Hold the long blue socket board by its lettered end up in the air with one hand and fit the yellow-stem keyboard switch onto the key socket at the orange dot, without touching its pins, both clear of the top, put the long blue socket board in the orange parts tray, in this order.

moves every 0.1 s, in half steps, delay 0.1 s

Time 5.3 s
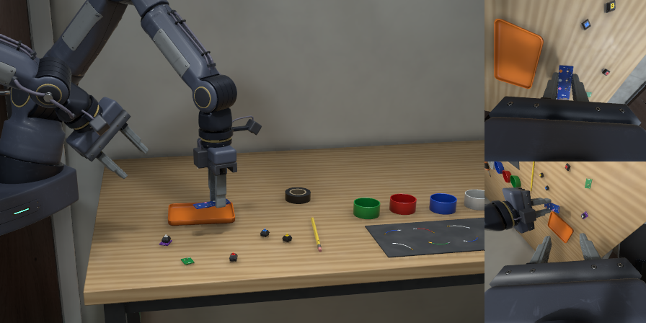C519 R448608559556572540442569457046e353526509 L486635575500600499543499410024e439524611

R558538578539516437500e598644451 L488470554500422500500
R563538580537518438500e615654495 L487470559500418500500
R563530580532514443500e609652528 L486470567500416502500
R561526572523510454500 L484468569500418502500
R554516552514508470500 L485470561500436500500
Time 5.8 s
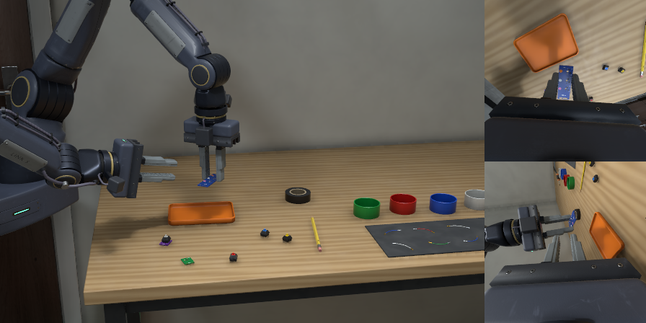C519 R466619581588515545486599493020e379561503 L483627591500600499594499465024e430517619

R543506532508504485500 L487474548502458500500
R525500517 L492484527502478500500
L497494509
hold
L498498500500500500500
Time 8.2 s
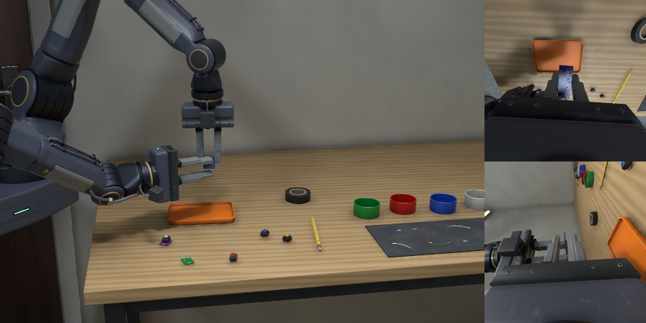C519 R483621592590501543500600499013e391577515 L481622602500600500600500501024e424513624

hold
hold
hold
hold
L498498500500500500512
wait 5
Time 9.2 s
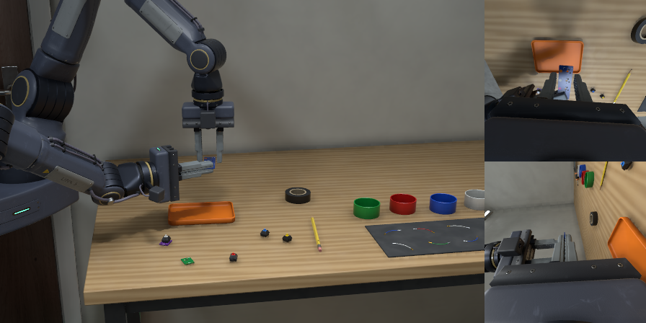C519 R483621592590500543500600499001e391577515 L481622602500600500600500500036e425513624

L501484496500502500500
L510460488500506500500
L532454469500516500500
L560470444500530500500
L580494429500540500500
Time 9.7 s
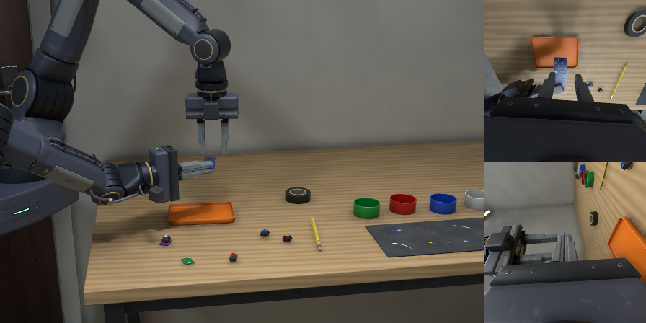C519 R482621592590500543500600499001e391577515 L485616598500600500600500494036e424513623

L584518427500548500500
L580540429500554498492
L573556436500554498500
L566568442500554498500
L563578446500552498500
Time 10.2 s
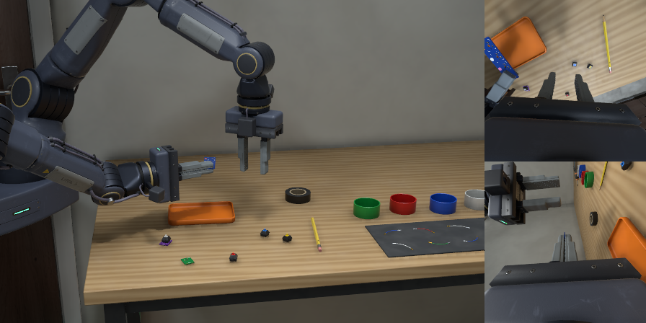C519 R483621592590501543500600499001e391577515 L507623579500600500587500451031e443528608

L554580453500542498500
L541574463500532498500
L527562476500522498500
L512550488
L502528498500502498500
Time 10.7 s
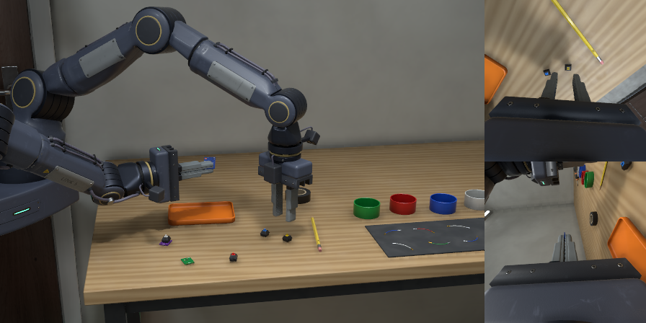C519 R483622592590501543500600499001e391577515 L521643567499600500564501423028e457550598

L498510500
hold
hold
hold
L498500500500518500500
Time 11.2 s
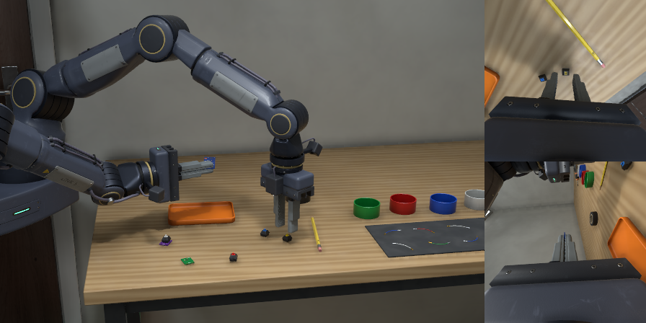C519 R483621592590501543500600499001e391577515 L521648567500600500563500422028e458553597

L498502500500540500500
L498504500500560500500
L498506500500574500500
L498506500500582500500
L498504500500584500500
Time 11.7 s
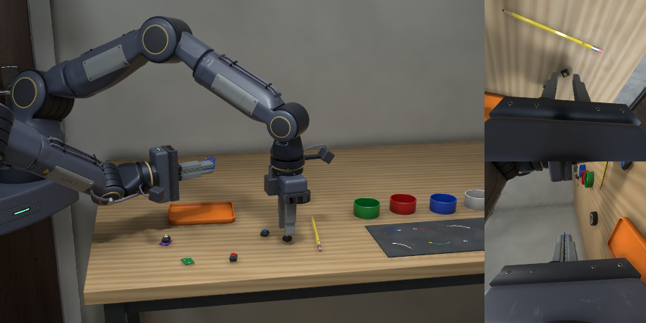C519 R483621592590501543500600499001e391577515 L522649567500600500518500402028e459554599

L498504500500588500500
L498504500500586500500
L498504500500578500500e509514521
L498506500500566500500
L498510500500546500500
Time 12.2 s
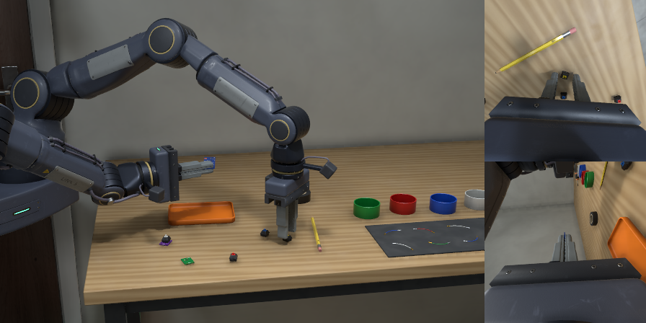C519 R483621592590501543500600499001e391577515 L522651567500600500443500418028e462557604

L498510498500530500500
L498506500
L496500503500502498500
L496498501
L498496500500500500500
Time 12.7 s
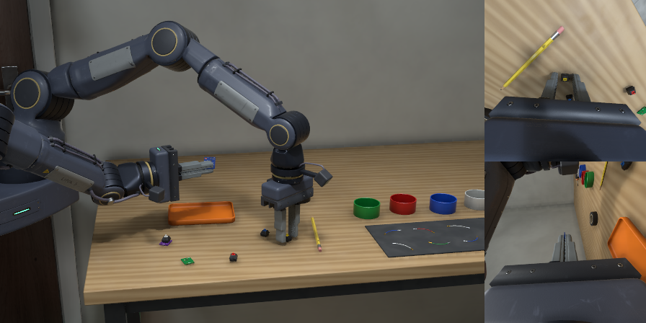C519 R483621592590501543500600499001e391577515 L522653567500600500428500430028e463558605

hold
hold
L496500501500494500500
L496502501500490500472
hold
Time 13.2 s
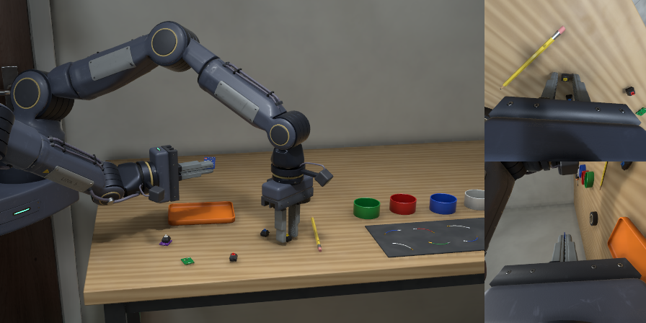C519 R483621592590501543500600499001e391577515 L522653567500600500430500428028e463558605

hold
hold
hold
L498498500
hold
hold
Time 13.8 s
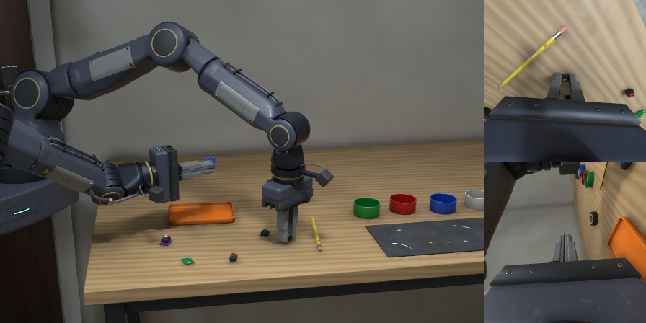C519 R483621592590501543500600499001e391577515 L522654567500600500431500427014e463559605

L493466505500496500500
L484432513500490500500
L466410529500480500500
L446406547500470500500
L434410558500464500500
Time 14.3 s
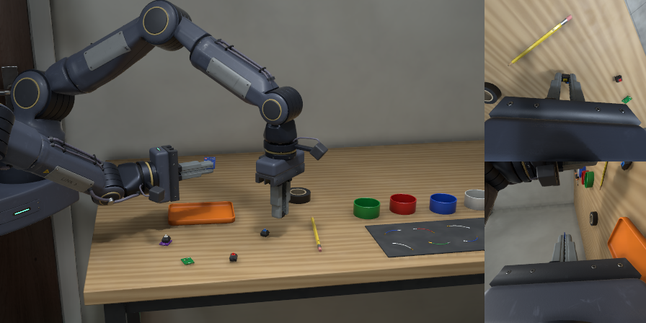C519 R483621592590500543500600499001e391577515 L517639572500600500440500420014e459548609

L427414566500458500500
L423420568500454502500
L422422570500454502500
L420430571500456502500
L418440573500458502500
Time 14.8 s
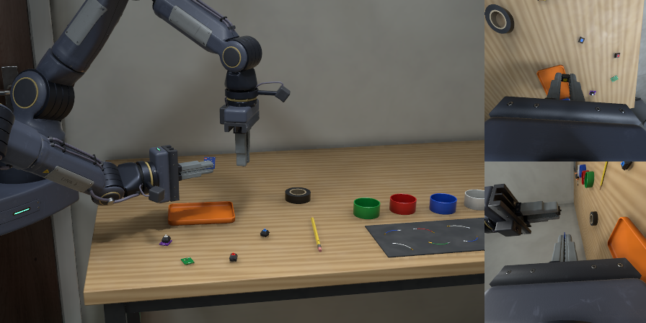C519 R483621592590500543500600499001e391577515 L497617590501600499476499403014e439523624

L424470570500466502500
L433500563500474502500
L457524539500486502500
L480534517500494500500
L492524503
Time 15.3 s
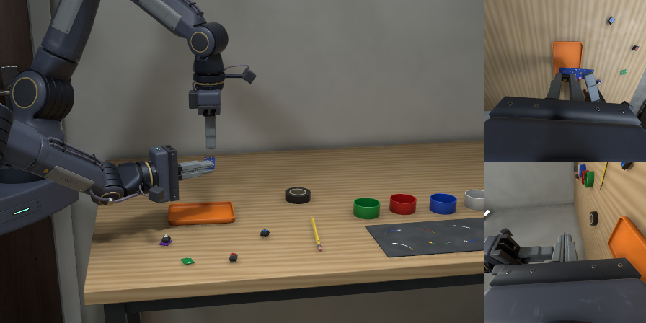C519 R483621592590500543500600499001e391577515 L482615605500600499500499400014e422513635

hold
hold
hold
L500504500
L502510500502500502500
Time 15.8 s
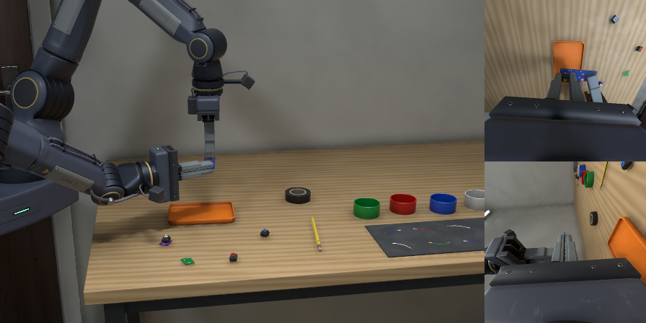C519 R483621592590501543500600499001e391577515 L481617605500600499501499400014e423513634

L500510500
L498506500
L498504500
L498504500
L498504500
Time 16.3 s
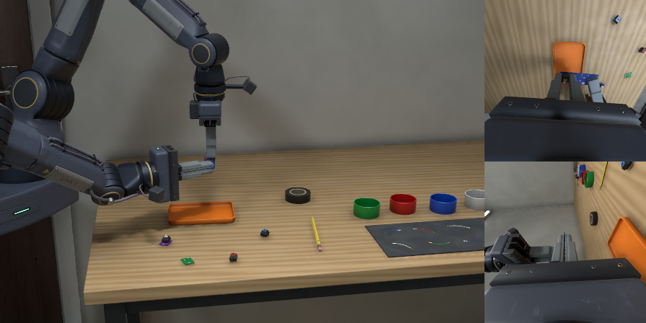C519 R483622592590501543500600499001e391577515 L482620605499600500501500400014e425514633

L498504500
hold
R496494501502500498500
hold
hold
L496498501
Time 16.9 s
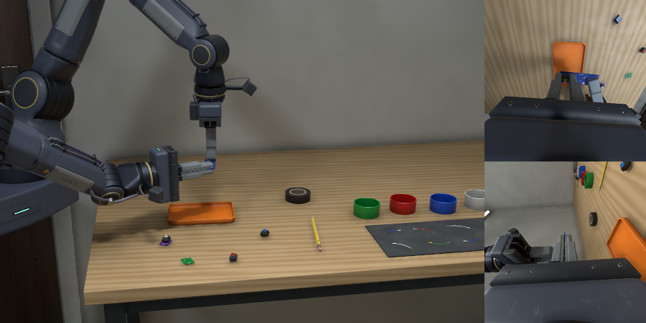C519 R483622592591501542500600499001e391577516 L482620605499600500501500400014e426515633

L494498501
hold
L496500499
hold
L498502498
hold
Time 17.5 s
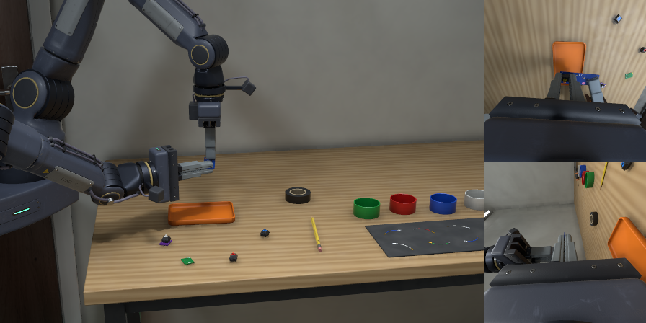C519 R483621592590500543500600499001e391577515 L482620605500600500501500400014e425514633

hold
L496500501
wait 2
L498504500498502500500
L498510500496500499500
L498512500496500499500
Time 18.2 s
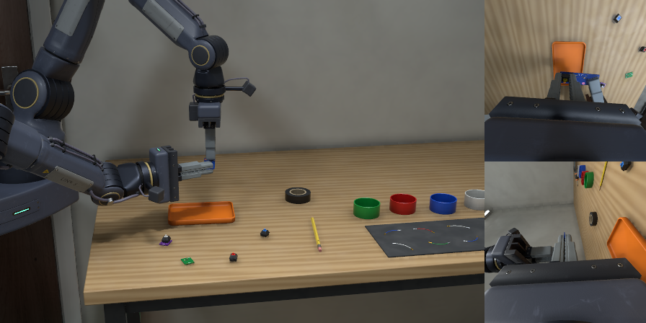C519 R483622592591501543500600499001e391577515 L482621605499600499500499400014e426515633

L496512501496500501500
L496516501496500501500
L496516501
L496514501
hold
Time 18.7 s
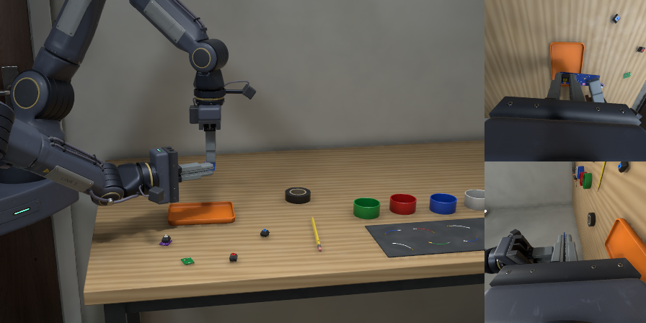C519 R483623592591502542499600497002e391577516 L482623605500600495500495400014e426515634

hold
hold
L496500501504500499500
L496490501506500499500
L496484501
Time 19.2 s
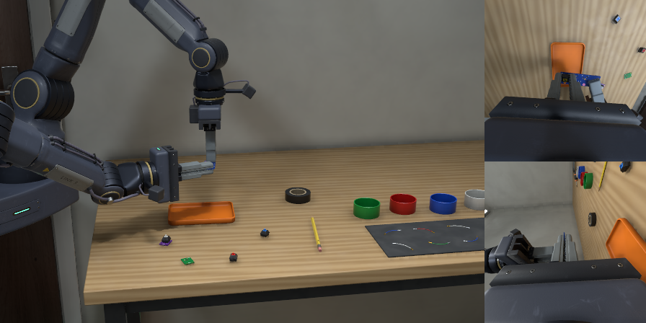C519 R483622592591501542500600497002e391576516 L482622605500600497501497400014e426515633

L496484499502500502500
L496488499
hold
L496496499500502500500
hold
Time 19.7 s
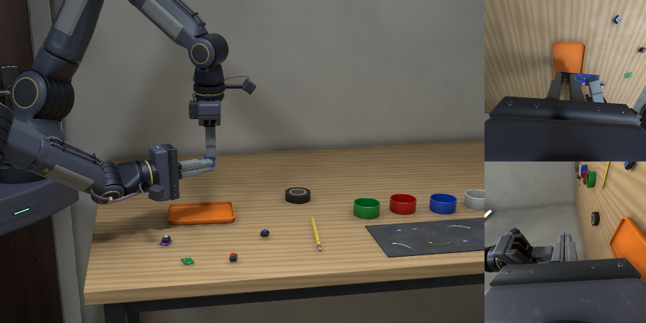C519 R483620592591499543501600500001e391577515 L482620605500600500501500400014e425514633

hold
L496500501
L496502501498500500514
hold
hold
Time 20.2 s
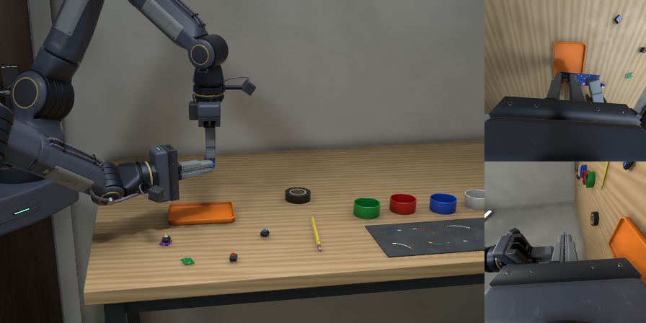C519 R483621592590500543501600500001e391577515 L482620605500600500501500400014e425514633

L498498498
hold
hold
L496496501500502500500
L496486501500510500500
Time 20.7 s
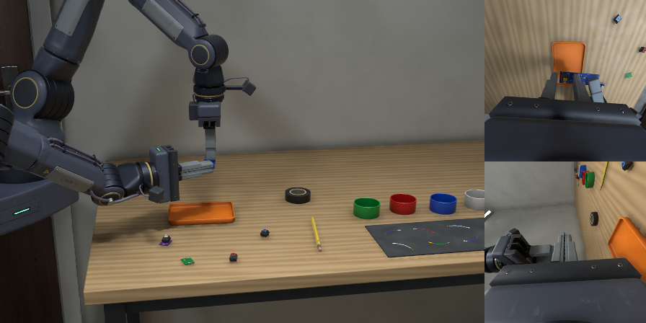C519 R483621592591500542500600500001e391577515 L482620605500600500500500400028e425514633

L498476500500522500510
L498476500500542500500
L496482499500560498500
L496486499500574498500
L493488497500584500500
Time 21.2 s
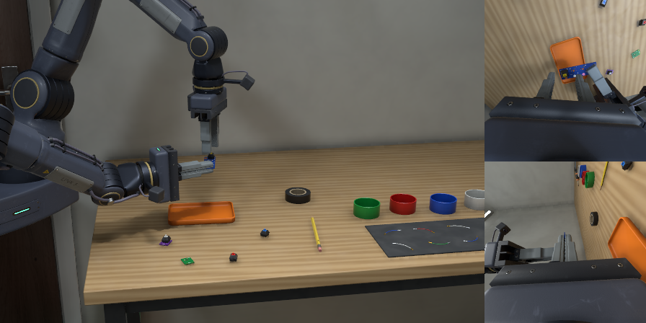C519 R483621592591500542500600500001e391577515 L481616605500600500463500407038e423514635

L493496497500586500500
L496506499500588500500
L496512499500588500500
L496512499498584498500
L496512499498572498500
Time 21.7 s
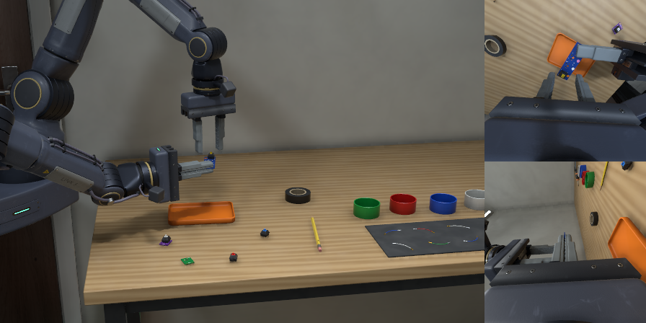C519 R483621592591500542500600500001e391577515 L481617604500600499407500464038e424514636

L496512501500554500500
L498516498500534500500
L498522500500516500500
L498516500
hold
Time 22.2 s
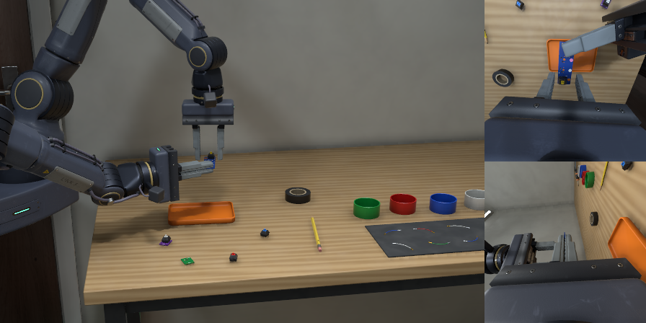C519 R483621592591500542500600500001e391577515 L481622604499600499400499500038e426516636

hold
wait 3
L498496500500500498462
hold
hold
hold
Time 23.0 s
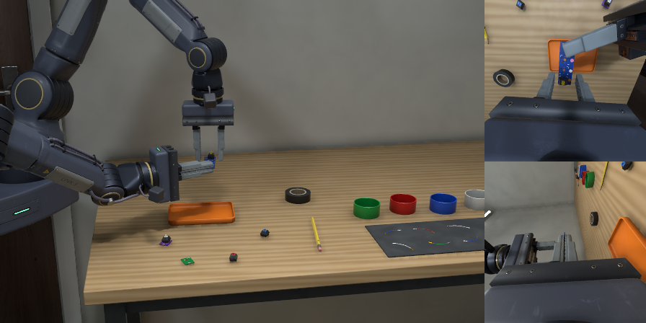C519 R483621592591500542500600500001e391577515 L481622604500600499400500500038e426516636

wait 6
L496498499
hold
hold
R498498500500500500523
hold
hold
hold
hold
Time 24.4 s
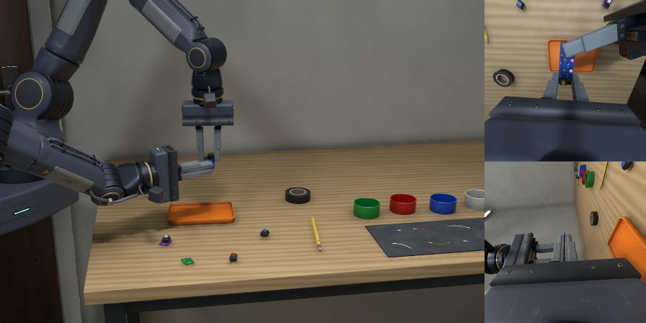C519 R482621592590500543500600500001e391577515 L481622604500600499400500500024e426516636

hold
hold
hold
R487498494
R468498487
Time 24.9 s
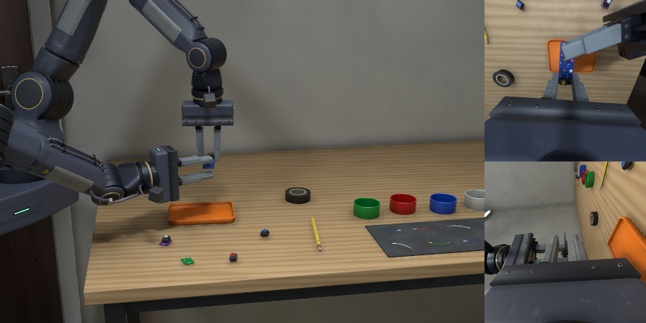C519 R482621592590500543500600500024e391577515 L481622604500600499400500500024e426516636

R452498479 L505504503500506500500
R446498476 L518516511500516500500
R448498476 L516532510500532500500
R452498479 L496546503502554500500
R465498485 L481558495502572498500
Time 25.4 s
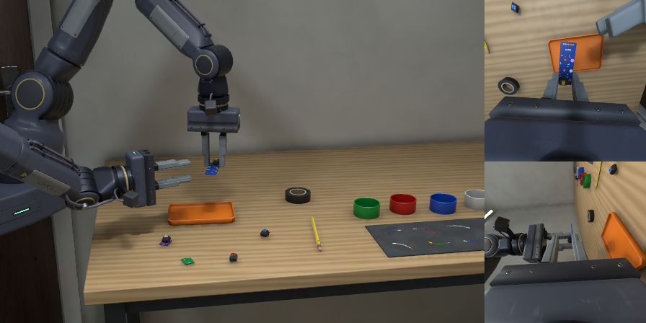C519 R470621586590500543500600500024e386575508 L484628606499600499402499519024e430518636

R483498492 L474562492500582498500
L477560493498580500500
L481554495500566500500e535530507
L487548496500546500500e533528503
L491544497500522500500
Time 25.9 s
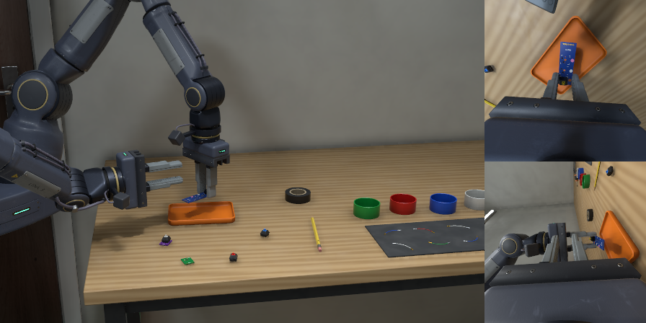C519 R467621585590500543500600500024e384574505 L478644604499600500437499577024e439524636

L496532499500508500500
hold
hold
hold
L496498501
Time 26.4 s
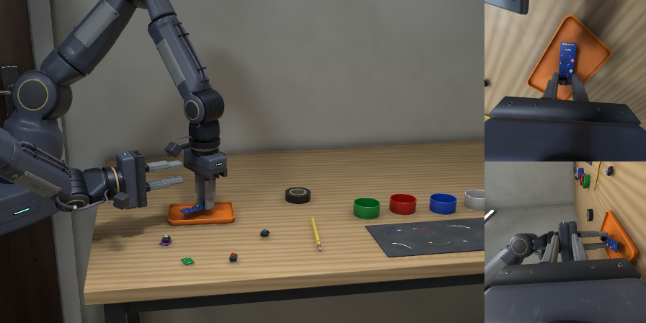C519 R467621585590500543500600500024e384574505 L478650604499600500442499581024e444528635

L498504500
L498514500500500498500
L498520500
L496516501
L498508500
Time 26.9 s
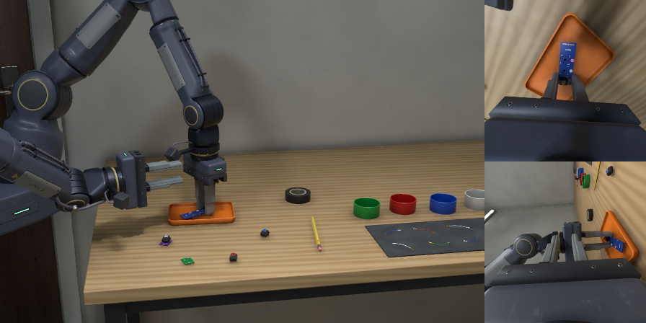C519 R467621585590500543500600500024e384574505 L478653604499600500442500581024e445530634

hold
hold
hold
L498498500500500500510
hold
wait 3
